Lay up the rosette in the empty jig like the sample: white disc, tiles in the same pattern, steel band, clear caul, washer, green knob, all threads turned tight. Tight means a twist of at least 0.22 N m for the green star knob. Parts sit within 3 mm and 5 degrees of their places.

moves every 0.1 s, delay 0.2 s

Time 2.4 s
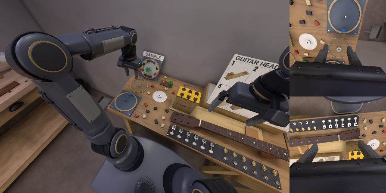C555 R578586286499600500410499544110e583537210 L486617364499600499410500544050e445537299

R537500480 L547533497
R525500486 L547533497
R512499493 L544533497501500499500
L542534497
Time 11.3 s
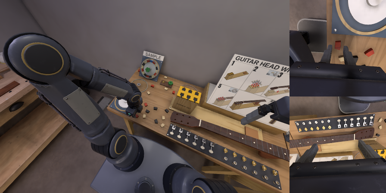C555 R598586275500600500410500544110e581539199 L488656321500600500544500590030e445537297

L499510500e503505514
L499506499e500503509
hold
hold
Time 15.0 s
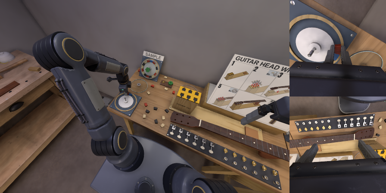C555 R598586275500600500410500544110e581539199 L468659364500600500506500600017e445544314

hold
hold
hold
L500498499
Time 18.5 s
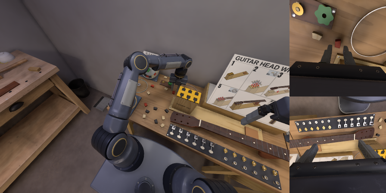C555 R598586275500600500410500544110e581539199 L557656370497599487597500477030e492576343

L498514497
L499511497500501500470
L499506498500501500500
hold
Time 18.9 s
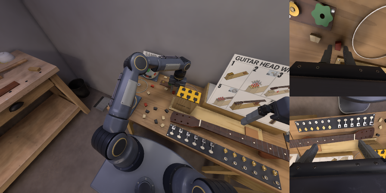C555 R598586275500600500410500544110e581539199 L557660370497599487597500475030e492578344

hold
hold
hold
L500498499
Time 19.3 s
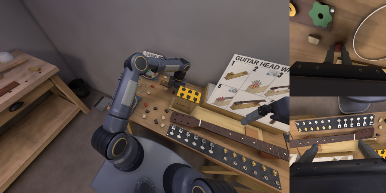C555 R598586275500600500410500544110e581539199 L557662369497599487597500474017e492578344

L500492500
L498484502
L491475508500496500500
L480469512500492500500
L464475507501486500500
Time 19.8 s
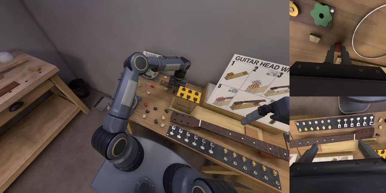C555 R598586275500600500410500544110e581539199 L557660370497599487597500474017e492577344

L451483498501482500500
L444490492500480500500
L443495488500480500500
L444498487500480500500
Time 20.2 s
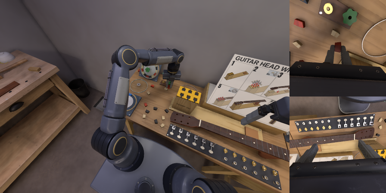C555 R598586275500600500410500544110e581539199 L543648372500599488600500494017e478567341

L445499487499480500500
L445499486499480500500
L446500486500481500500
L447502487499482501500
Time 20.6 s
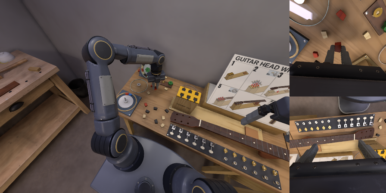C555 R598586275500600500410500544110e581539199 L518647367504599488597499526017e459555332

L449503487499482500500
L453506488499483500500
L457510489499485500500
L469513492499489500500
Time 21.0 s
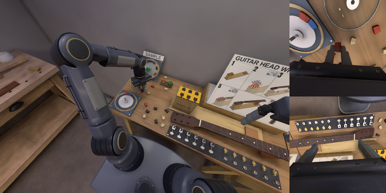C555 R598586275500600500410500544110e581539199 L497648362507599489587499549017e446547319

L483513495500494500500
L493508498
L498502499
hold
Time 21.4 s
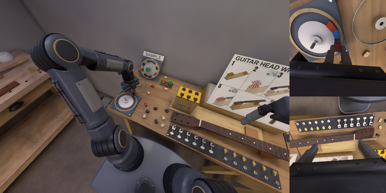C555 R598586275500600500410500544110e581539199 L481654358510599490575499566017e441546314

hold
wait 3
L501499499
hold
hold
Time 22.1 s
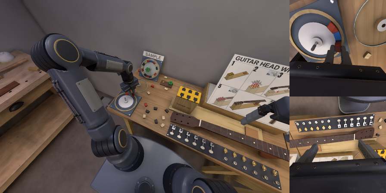C555 R598586275500600500410500544110e581539199 L480654358510599490575499566017e441546314

L500500499
hold
L499501499
L499503499
L499505500
L500507500
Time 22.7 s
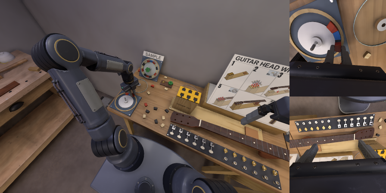C555 R598586275500600500410500544110e581539199 L481655358510599490575499566017e441546315

L500508500500500500500
L499507499
L499505500500500500513
hold
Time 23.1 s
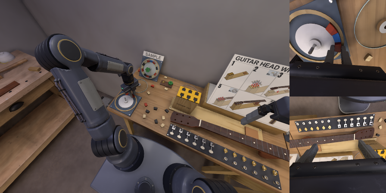C555 R598586275500600500410500544110e581539199 L481658358510599490575500566017e441547317

hold
L499500499
hold
hold
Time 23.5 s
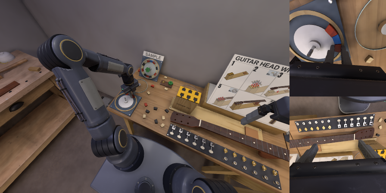C555 R598586275500600500410500544110e581539199 L480659359510599489575500566020e441548318

L500495499
L500487499
L510482502501499501500
L527480508501496502500
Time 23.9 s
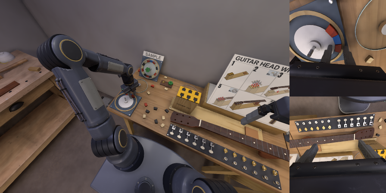C555 R598586275500600500410500544110e581539199 L480659358510599489575500566030e441548317

L543483514501494502500
L554490516502493503500
L559495518502492503500
L560498518502491502500
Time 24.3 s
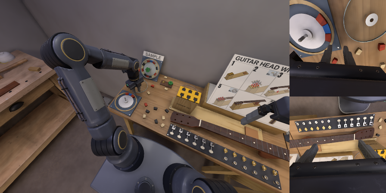C555 R598586275500600500410500544110e581539199 L491651362508599491571501570030e446547319

L558500518503492502500
L558501517503492503500
L557503517503492503500e544522520
L552507516503493502500
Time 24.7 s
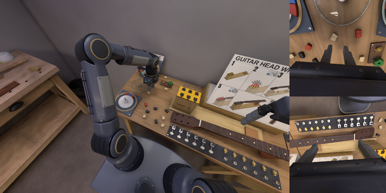C555 R598586275500600500410500544110e581539199 L517650370504600495562501578030e462553330

L542511513503494501500
L526514508502496500500
L512511504501498500500
L504505502
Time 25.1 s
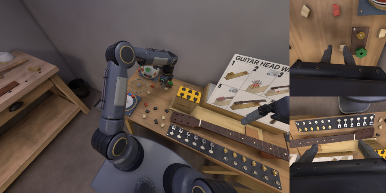C555 R598586275500600500410500544110e581539199 L540653377500600499553501585030e481562337

hold
hold
hold
hold
hold
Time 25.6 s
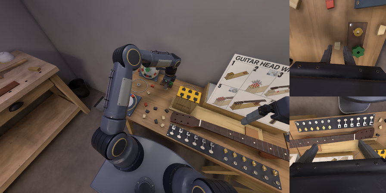C555 R598586275500600500410500544110e581539199 L543656379500600500551500586030e484565339

hold
L498499500
hold
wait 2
L499506499
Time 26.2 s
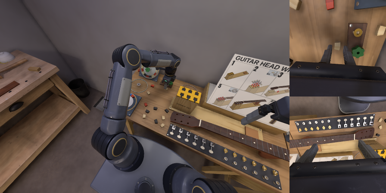C555 R598586275500600500410500544110e581539199 L543656379500600500551500586030e484565339

L499512498
L499514498500501500500
L500511499500501500470
L500507499
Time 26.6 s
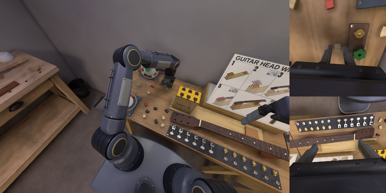C555 R598586275500600500410500544110e581539199 L543659379500600500552500586030e484566339

hold
L499499499
hold
hold
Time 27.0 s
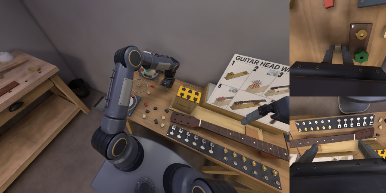C555 R598586275500600500410500544110e581539199 L543662379500600500552500585017e485567340

L499498499
L499492499
L497483499
L488474497500497500500
L475470494500492500500
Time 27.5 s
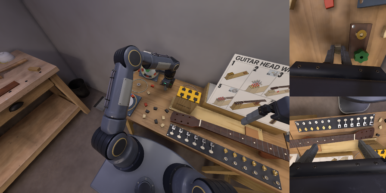C555 R598586275500600500410500544110e581539199 L543661379500600500552500585017e485567340

L459474492500487500500
L448483490500484500500
L443491489500483500500
L441495489500482500500
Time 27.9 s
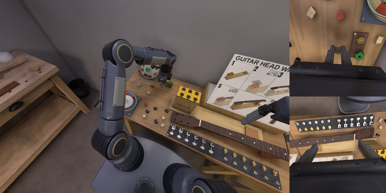C555 R598586275500600500410500544110e581539199 L532650377500600500542500591017e475557334

L442497488499482500500
L443499488499482500500
L442500489500482500500
L443500489500483501500
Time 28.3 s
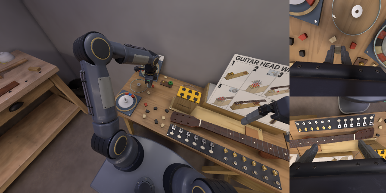C555 R598586275500600500410500544110e581539199 L508647372501600500516500599017e460548324

L445501489499483501500
L447504489499483500500
L450507490500484500500
L455510491500486500500
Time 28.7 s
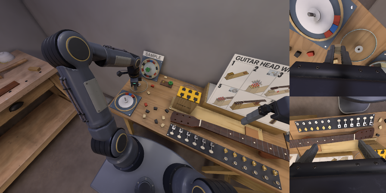C555 R598586275500600500410500544110e581539199 L483647367500600500489500599017e449543313

L468513493500490500500
L483513496500495501500
L492508498
hold
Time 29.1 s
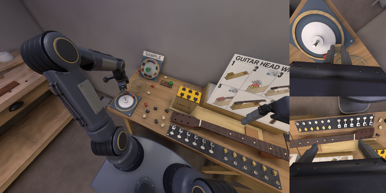C555 R598586275500600500410500544110e581539199 L464652364501600500469500595017e444541308

hold
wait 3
L501500499
hold
hold
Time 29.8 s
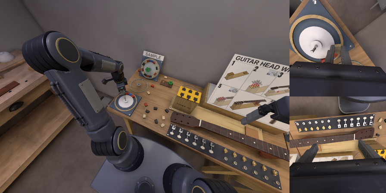C555 R598586275500600500410500544110e581539199 L462654363500600500468500595017e444542309

hold
L500501499
L499504499
L499507499
L499508499
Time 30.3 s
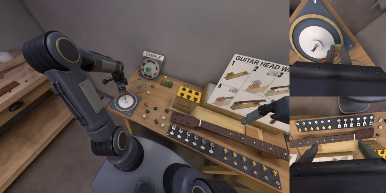C555 R598586275500600500410500544110e581539199 L463655363500600500468500595017e444542310

L500507499
L501506499501500500513
hold
hold
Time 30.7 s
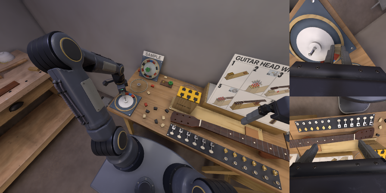C555 R598586275500600500410500544110e581539199 L462658363500600500468500595017e444543312

hold
hold
hold
hold
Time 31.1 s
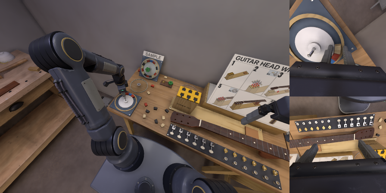C555 R598586275500600500410500544110e581539199 L463659363500600500468500595030e445543312

L500492499
L502484498
L516480492500505500500
L532481484500510500500
L545487477500513500500
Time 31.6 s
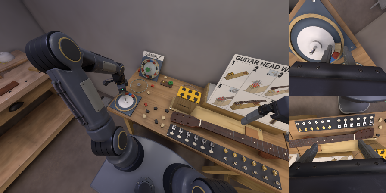C555 R598586275500600500410500544110e581539199 L463657363500600500468500595030e444542310

L552493474500515500500
L553497473500516500500
L554499472499516500500
L553500473499515499500
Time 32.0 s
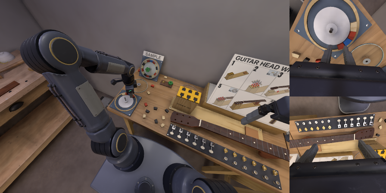C555 R598586275500600500410500544110e581539199 L481650354500600501486499599030e447540306

L552502474500515499500
L549505475500515499500
L544508477500513500500
L531512484500509500500
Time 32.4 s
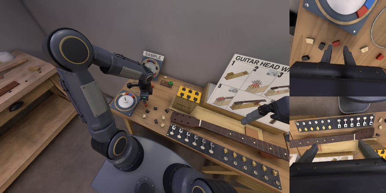C555 R598586275500600500410500544110e581539199 L505650343500600500510500599030e455540311

L518513490500506499500
L507508496
hold
hold
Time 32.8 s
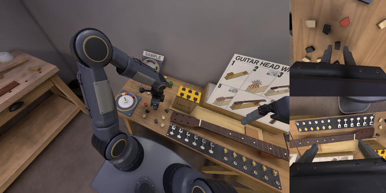C555 R598586275500600500410500544110e581539199 L519655336500600500525500597030e465543317

hold
hold
hold
L498500500
hold
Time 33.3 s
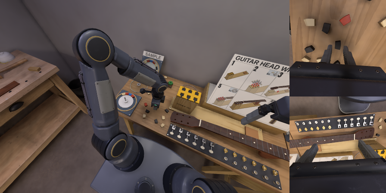C555 R598586275500600500410500544110e581539199 L520656335500600500525500597030e466543318

hold
hold
L500505499
L500512499
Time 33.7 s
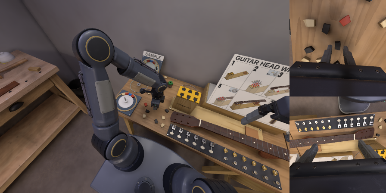C555 R598586275500600500410500544110e581539199 L520656336500600500525500597030e466543318

L500513499
L499511499500500500470
L499506499
hold
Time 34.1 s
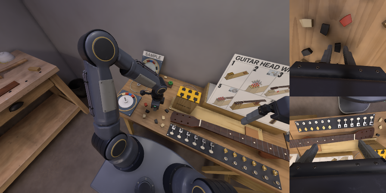C555 R598586275500600500410500544110e581539199 L520661336500600500525500597030e468545320

hold
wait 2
L499498500
L499492500
L497484500500499500500
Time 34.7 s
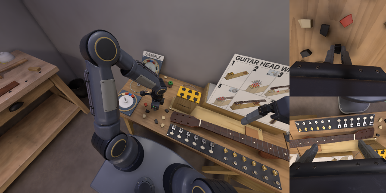C555 R598586275500600500410500544110e581539199 L520662335500600500525500597017e469545321

L487474504500495500500
L475467509500489500500
L461472514500483500500
L449479519500478500500
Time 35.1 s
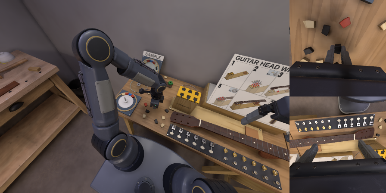C555 R598586275500600500410500544110e581539199 L517655337500600500522500598017e464542316

L443486521500475500500
L443491521500475501500
L443493521500474501500
L442494522500474500500
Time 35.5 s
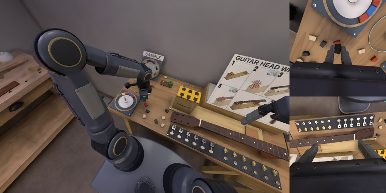C555 R598586275500600500410500544110e581539199 L497645344501600500491500600017e450538304

L444498521500476500500
L447505520500477501500
L456515517500480501500
L466523513500484500500
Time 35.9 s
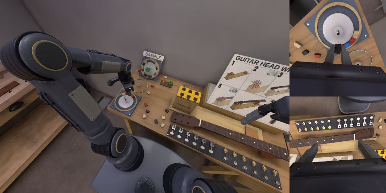C555 R598586275500600500410500544110e581539199 L473643354501600500454501589017e444537298

L480523507501491500500
L492517503501497501500
L498509500
L500502499500500500500
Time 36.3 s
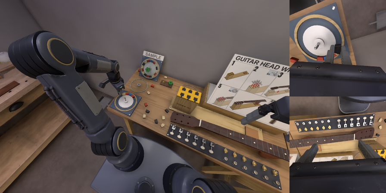C555 R598586275500600500410500544110e581539199 L458652360501600500434501575017e444540304

hold
hold
hold
hold
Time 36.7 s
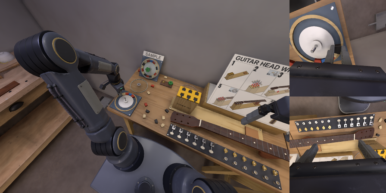C555 R598586275500600500410500544110e581539199 L457654360500600500434500575017e444540306

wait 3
L501502499
L501505499
L500508499
L500509499
L501508500
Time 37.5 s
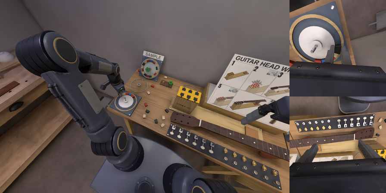C555 R598586275500600500410500544110e581539199 L457655360500600500434500575017e444541307

L501506500500500500513
L500503500
hold
hold
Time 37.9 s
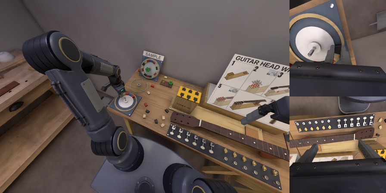C555 R598586275500600500410500544110e581539199 L458659360500600500434500575017e445542309

L500499499
L500492499
L501483498
L508473492501496500500
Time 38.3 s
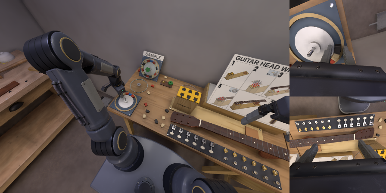C555 R598586275500600500410500544110e581539199 L458659360500600500434500575030e445542310

L517467483501492500500
L529475471500486500500
L539488463499482500500
L543499460499480500500
